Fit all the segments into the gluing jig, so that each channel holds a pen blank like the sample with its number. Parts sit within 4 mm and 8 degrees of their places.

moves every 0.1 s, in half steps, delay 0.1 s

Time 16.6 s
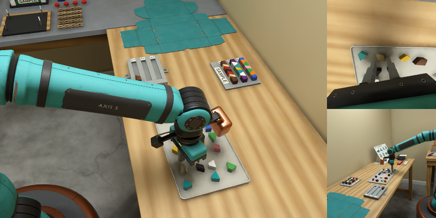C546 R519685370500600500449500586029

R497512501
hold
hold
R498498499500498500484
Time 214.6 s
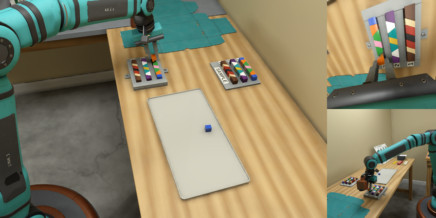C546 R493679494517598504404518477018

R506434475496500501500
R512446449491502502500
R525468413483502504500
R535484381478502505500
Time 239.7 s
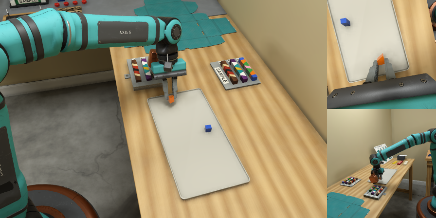C546 R509682438508594466403500476018

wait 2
R500498500
R500502500
R500508500
R498512498
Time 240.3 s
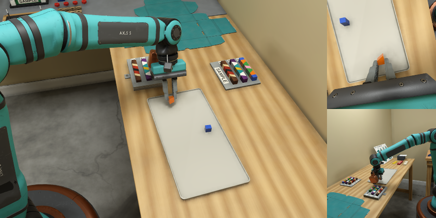C546 R509683438508594466403500476018

R498512498
R498508498
hold
hold
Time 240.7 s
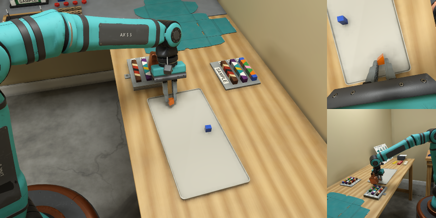C546 R509685437508594466403500476018

hold
R498498500500500500511
hold
hold
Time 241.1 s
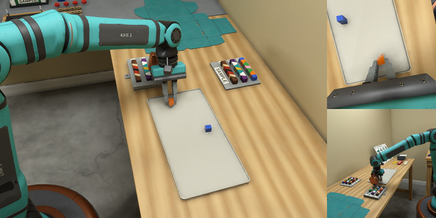C546 R509685438508594466403500476029

hold
hold
hold
R500472498
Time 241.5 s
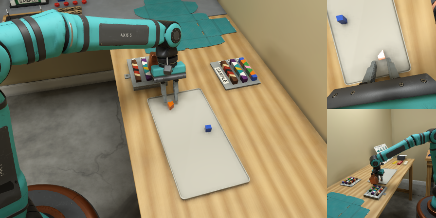C546 R509685438508594466403500476029

R500452498502500500500
R500446498512500502500
R499460496523500505500
R499470496539500508500
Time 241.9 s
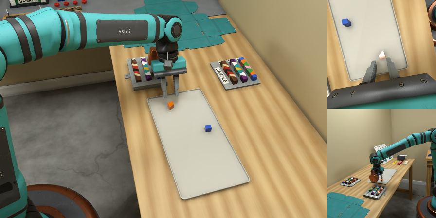C546 R509679438507595469403500476029

R499474496549500512540
R499478496547500510540
R501484496537500509536
R500492498
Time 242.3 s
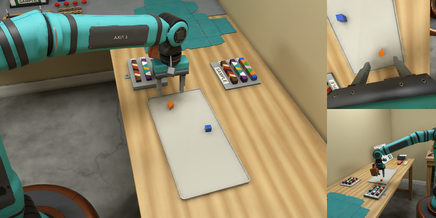C546 R509675437501600496403500476070

R500494500510500502500
hold
hold
hold
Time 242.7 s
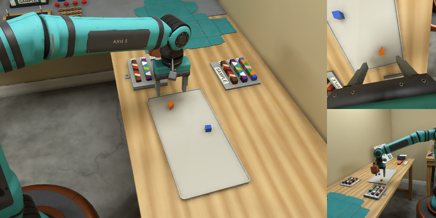C546 R509675437500600500403500476080

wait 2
R498512493500494500460
R497526489500488500460
R495536486500484500460
R495534488500484500476
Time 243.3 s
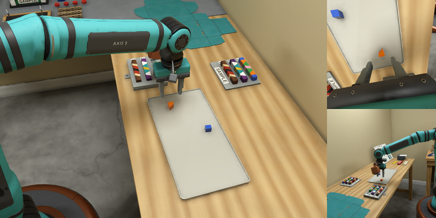C546 R509678436500600500404500472034

R497524491
hold
R499502497
hold
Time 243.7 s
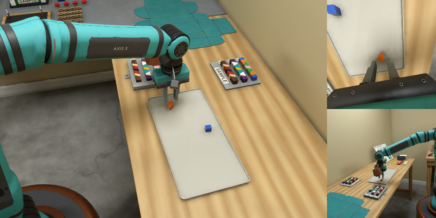C546 R509681435500600500406500467028

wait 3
R498508499
R498520499
R498528499
R498528499
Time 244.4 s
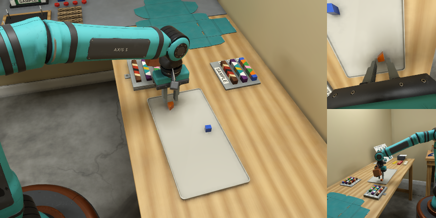C546 R509683435500600500406500467028

R498518499
R498510499
hold
hold
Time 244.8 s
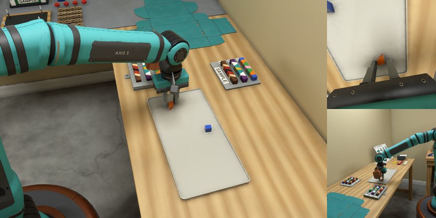C546 R509687435500600500406500467028

R500498500500500500485
hold
hold
hold
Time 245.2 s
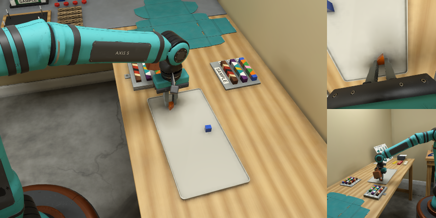C546 R509687435500600500406500467018

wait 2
R499468497
R497442501
R491428520501500496500
R485438550502502494500
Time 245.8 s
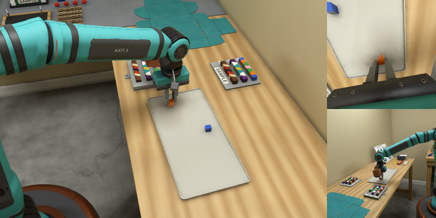C546 R509680436500600500406500467018

R474458588503504492500
R467470622503506491500
R458480644504508489500
R456486656506508487500
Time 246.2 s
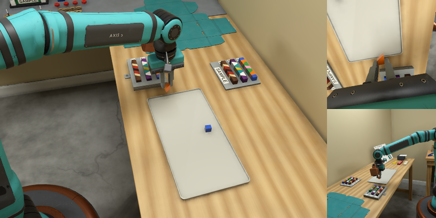C546 R505675450504600501405504469018

R454494660506508487500
R455500658506506487500
R457506650506506487500
R461514636505506489500
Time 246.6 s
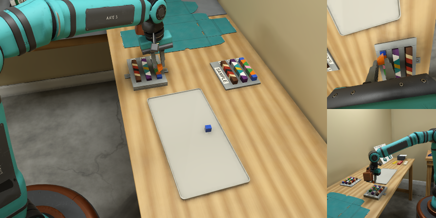C546 R497674478512599502404513474018

R468522605504504491500
R477530575503504495500
R488524540
hold
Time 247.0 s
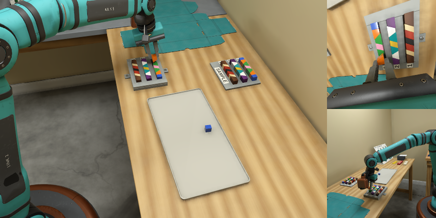C546 R493678493517599504404517477018

hold
hold
R499498498
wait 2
R499498498
R499502498500498500500
R499506498500496500500
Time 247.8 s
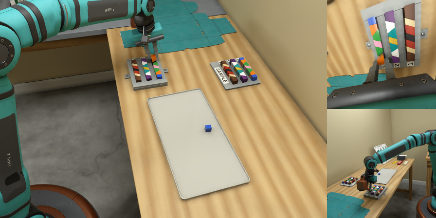C546 R492679494517599504404517477018

R500510498
R500512498
R500512498
R499510498
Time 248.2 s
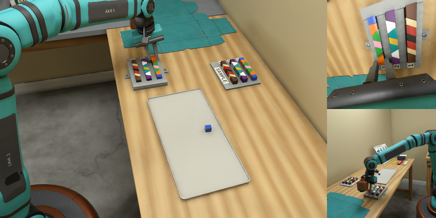C546 R492681494516599504405517475018

R497506497
R497504495500500502500
R497502495498500510500
R501504494496500517500
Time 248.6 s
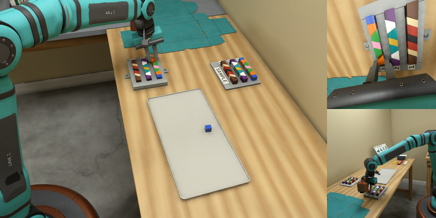C546 R492683494516599504405517475018

R503506495494500523500
R503506495494500523500
R503504497495500519500
R500502498
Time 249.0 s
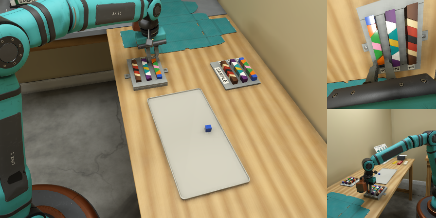C546 R493684494504600501403504475018

hold
hold
hold
hold
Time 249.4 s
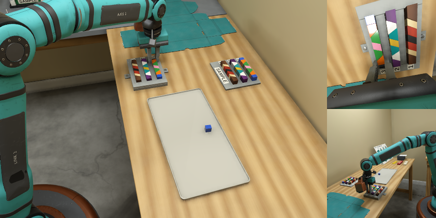C546 R493685494501600500403500475018

R500498498
hold
R503498497
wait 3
R501498496500500500510
R501498496500500500508
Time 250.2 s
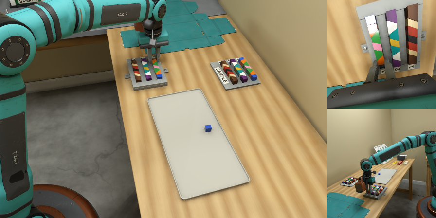C546 R493685494500600500403500475022

hold
R499496498
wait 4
R499496498
hold
hold
R499474498
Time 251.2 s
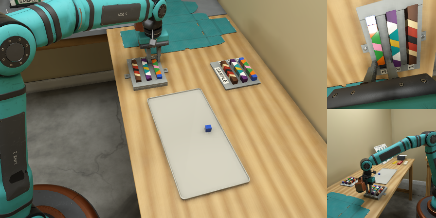C546 R493685493500600500403500475026

R501454494502500500503
R510444478
R524452455502502500500
R541468420
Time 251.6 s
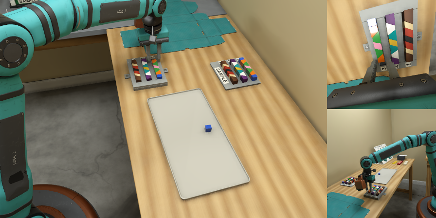C546 R493679492500600501403500475029

R559480393500504500500
R568484371500504500500
R574486362498504500500
R576492358498504500500
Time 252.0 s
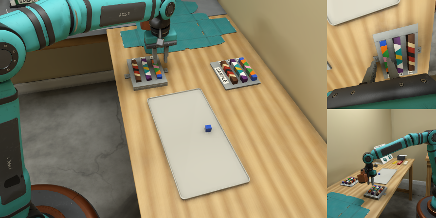C546 R501676478500600501403500477029

R576494360498504500500
R576498359498506500500
R575498359
R574502356
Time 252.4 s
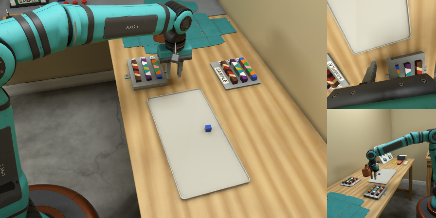C546 R514675455499600500402500479029

R575506356500504500500
R576510358
R575512360498506498500
R571514367
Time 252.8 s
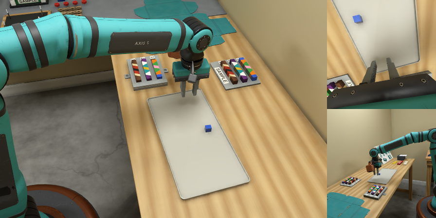C546 R526676432499600501402499481029

R563516380498504498500
R549522405
R536524433498502500500
R519520463498502500500
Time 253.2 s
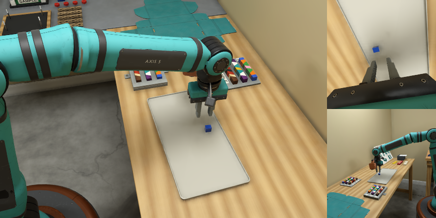C546 R537679412500600501401500483029

hold
hold
hold
hold
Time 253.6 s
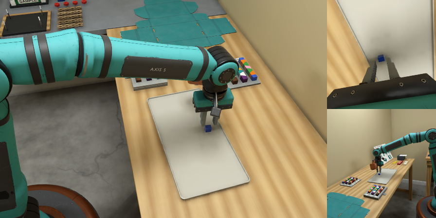C546 R539681407500600500401500484029

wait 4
R498498502
hold
hold
R498508502
R498518502
R498526502
R498526500
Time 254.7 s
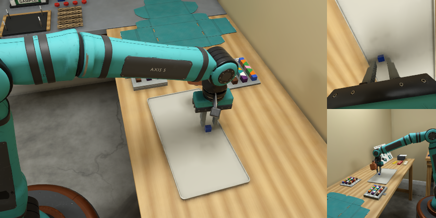C546 R539683408500600500401500484029

R496520499
hold
R498504500
hold
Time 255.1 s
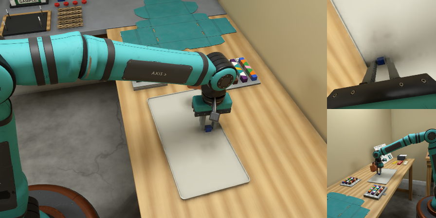C546 R539687408500600500401500484029

R498498500500498500485
hold
R498496500
hold
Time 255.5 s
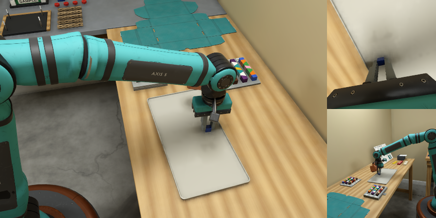C546 R539687408500600500401500484018

hold
R498498500500500500495
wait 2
R498468500
R495440503
R486430520500500498500
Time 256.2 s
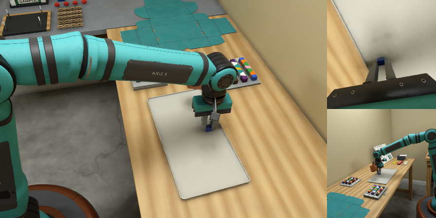C546 R539685408500600500401500483018

R474444544501500496500
R456464582501498496500
R441474612501498494500
R427480632501496492500
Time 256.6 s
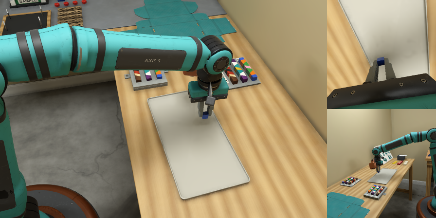C546 R535677416501600500401501483018

R421484641501496492500
R420488644503496492500
R420490646503498492500
R420494646503498493500
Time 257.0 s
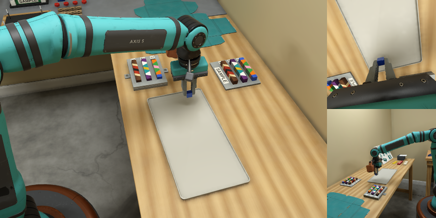C546 R521674442507600500402506481018

R421496646503496493500
R421500646503496493500
R420502645504496493500
R419506645504496493500
